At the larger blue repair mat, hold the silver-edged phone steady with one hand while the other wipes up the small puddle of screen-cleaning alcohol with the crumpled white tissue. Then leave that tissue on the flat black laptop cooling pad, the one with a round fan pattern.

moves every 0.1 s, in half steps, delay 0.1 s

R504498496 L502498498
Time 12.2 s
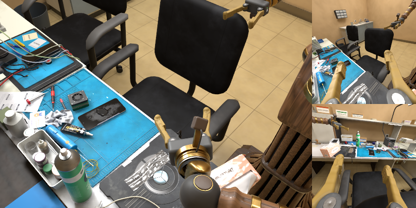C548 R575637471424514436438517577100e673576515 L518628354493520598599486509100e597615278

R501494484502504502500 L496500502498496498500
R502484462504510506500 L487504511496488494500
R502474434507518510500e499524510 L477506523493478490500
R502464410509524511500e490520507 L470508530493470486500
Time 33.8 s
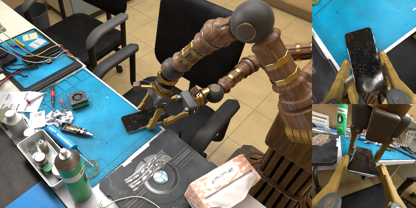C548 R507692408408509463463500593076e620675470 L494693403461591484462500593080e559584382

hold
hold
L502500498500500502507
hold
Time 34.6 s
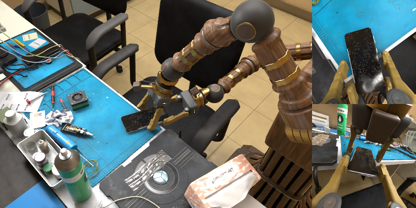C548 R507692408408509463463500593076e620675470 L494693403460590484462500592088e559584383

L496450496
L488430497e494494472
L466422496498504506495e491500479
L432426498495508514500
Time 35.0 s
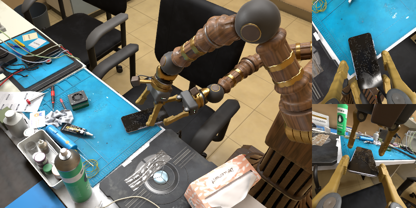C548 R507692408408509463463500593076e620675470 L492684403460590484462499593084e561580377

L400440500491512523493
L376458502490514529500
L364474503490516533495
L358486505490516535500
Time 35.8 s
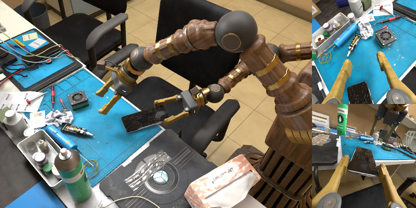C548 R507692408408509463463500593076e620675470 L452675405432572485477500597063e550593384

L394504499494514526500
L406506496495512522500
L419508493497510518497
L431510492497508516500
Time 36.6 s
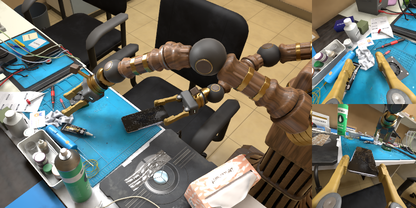C548 R507692408408509463462500593076e620675470 L426677404420558488486500599060e538612385

R502496498500500500500
L506500500
hold
L508500499
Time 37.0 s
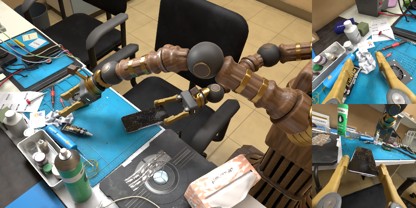C548 R507692408408509463462500593076e620675470 L425678404419557489486500599060e537613385

hold
L502510498
L492528497
L484544495
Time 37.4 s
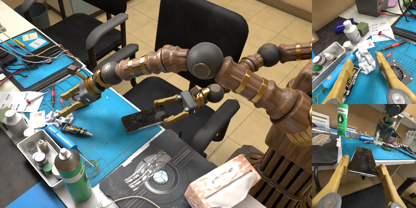C548 R507692408408509463462500593076e620675470 L424679404419557489486500599060e536615385

L480550495
L484546493
L488538493
L496528492
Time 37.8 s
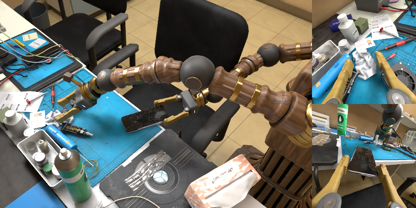C548 R507692408408509463462500593076e620675470 L419687403419558488486501599060e533625384

L502516494502502502500
hold
hold
L514496499500500500471
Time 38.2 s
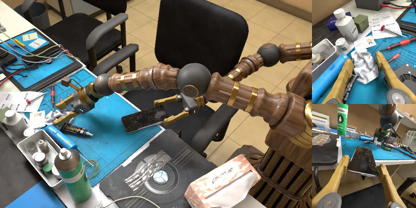C548 R507692408408509463462500593076e620675470 L418689403419558489487500599060e532629383

hold
hold
hold
hold
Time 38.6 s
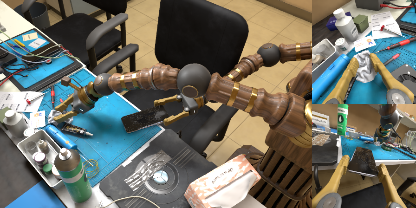C548 R507692408408509463462500593076e620675470 L418689403419558489486500599031e531629383

hold
hold
hold
hold
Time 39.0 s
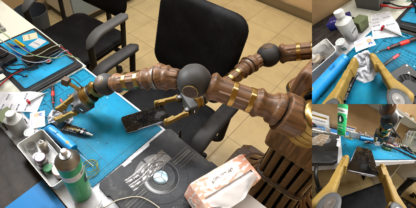C548 R507692408408509463462500593076e620675470 L418689403419558489486500599031e531629383

hold
hold
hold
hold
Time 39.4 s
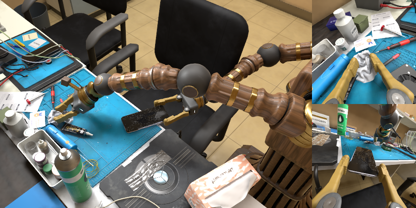C548 R507692408408509463462500593076e620675470 L418689403419558489486500599031e531629383

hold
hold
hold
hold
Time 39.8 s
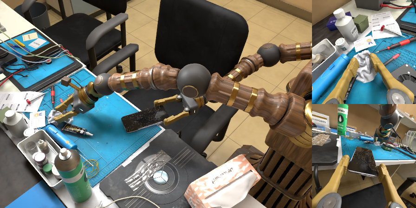C548 R507692408408509463462500593076e620675470 L418689403419558489486500599031e532629383

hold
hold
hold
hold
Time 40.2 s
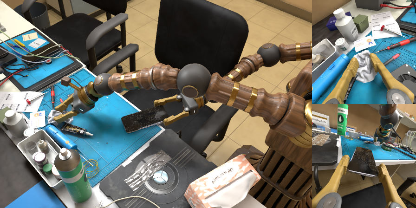C548 R507692408408509463462500593076e620675470 L418689403419558489486500599031e532629383

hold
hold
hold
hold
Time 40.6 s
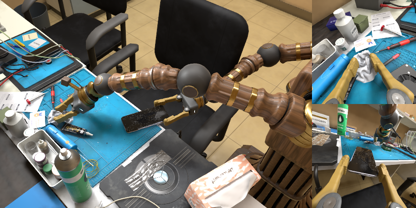C548 R507692408408509463462500593076e620675470 L418689403419558489486500599031e532629383

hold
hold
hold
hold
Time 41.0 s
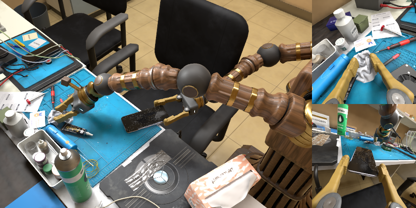C548 R507692408408509463462500593076e620675470 L418689403419558489486500599031e532629383

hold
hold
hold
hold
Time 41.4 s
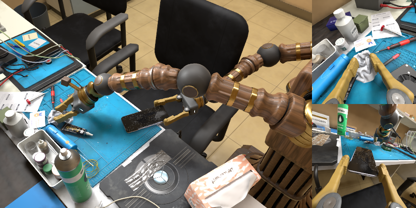C548 R507692408408509463462500593076e620675470 L418689403419558489486500599031e532629383

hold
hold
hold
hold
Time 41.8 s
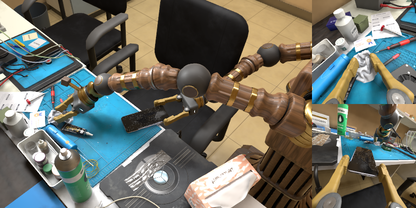C548 R507692408408509463462500593076e620675470 L418689403419558489486500599031e532629383

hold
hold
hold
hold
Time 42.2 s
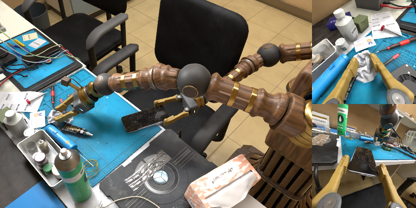C548 R507692408408509463462500593076e620675470 L418689403419558489486500599031e532629383

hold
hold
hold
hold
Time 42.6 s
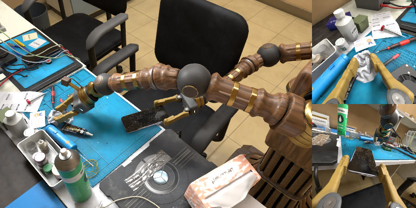C548 R507692408408509463462500593076e620675470 L418689403419558489486500599031e532629383

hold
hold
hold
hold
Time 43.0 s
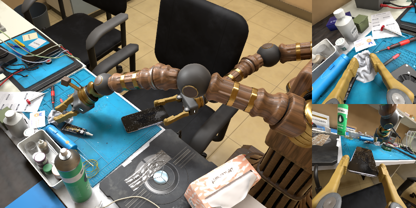C548 R507692408408509463462500593076e620675470 L418689403419558489486500599031e532629383

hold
L514498497500502502490
L514498497500502502490
L514496497500502502490
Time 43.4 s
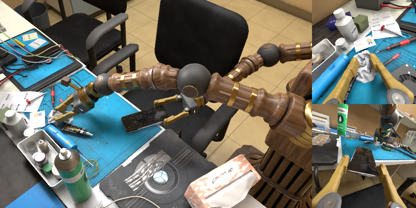C548 R507692408408509463462500593076e620675470 L418689403419558489487500599021e532629383

L514496497500500500490
L514496497500500500491
L514498497500500500495
hold
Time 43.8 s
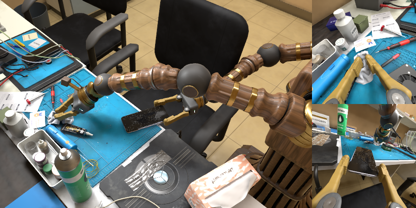C548 R507692408408509463462500593076e620675470 L418689403419558489487500599002e531629383

hold
hold
hold
hold
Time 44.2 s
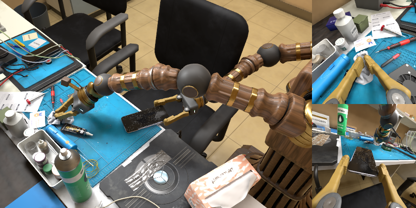C548 R507692408408509463462500593076e620675470 L418689403419558489487500599002e531629383

hold
hold
hold
hold
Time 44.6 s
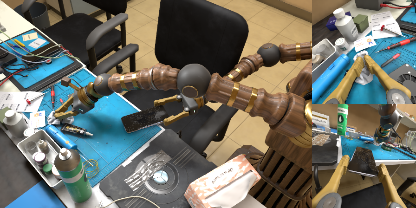C548 R507692408408509463462500593076e620675470 L418689403419558489487500599002e531629383

hold
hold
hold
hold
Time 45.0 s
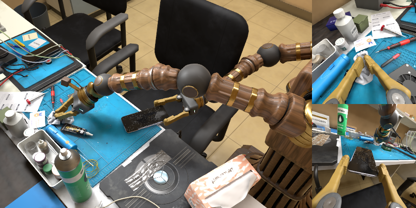C548 R507692408408509463462500593076e620675470 L418689403419558489487500599002e531629383

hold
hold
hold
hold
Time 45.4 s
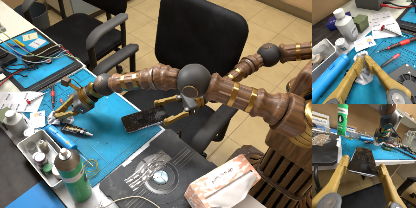C548 R507692408408509463462500593076e620675470 L418689403419558489487500599002e531629383

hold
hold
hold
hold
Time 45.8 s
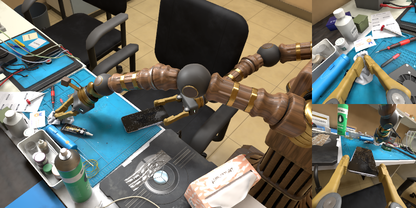C548 R507692408408509463462500593076e620675470 L418689403419558489487500599002e531629383

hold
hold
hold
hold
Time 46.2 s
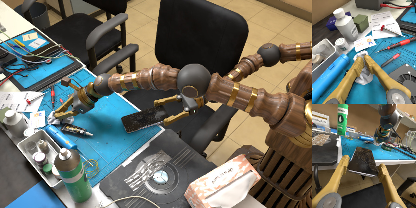C548 R507692408408509463462500593076e620675470 L418689403419558489487500599002e531629383

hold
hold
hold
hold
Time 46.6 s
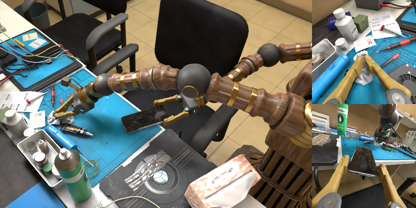C548 R507692408408509463462500593076e620675470 L418689403419558489487500599002e531629383

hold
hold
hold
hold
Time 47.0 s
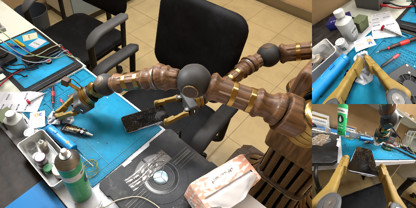C548 R507692408408509463462500593076e620675470 L418689403419558489487500599002e531629383

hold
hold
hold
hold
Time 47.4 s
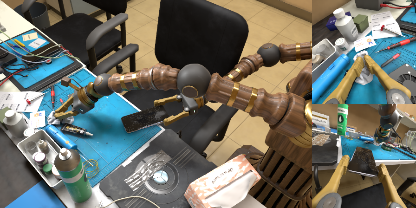C548 R507692408408509463462500593076e620675470 L418689403419558489487500599002e531629383

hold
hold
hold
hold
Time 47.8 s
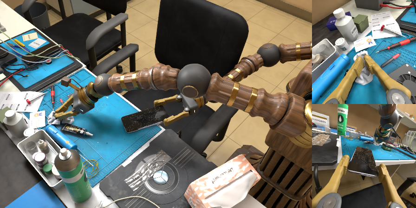C548 R507692408408509463462500593076e620675470 L418689403419558489487500599002e531629383

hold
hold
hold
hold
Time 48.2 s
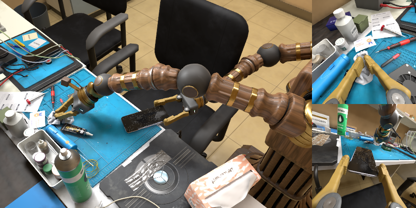C548 R507692408408509463462500593076e620675470 L418689403419558489487500599002e531629383

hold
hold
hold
L516496497
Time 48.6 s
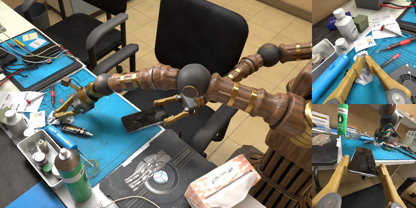C548 R507692408408509463462500593076e620675470 L418689403419558489487500599002e531629383

hold
hold
hold
hold
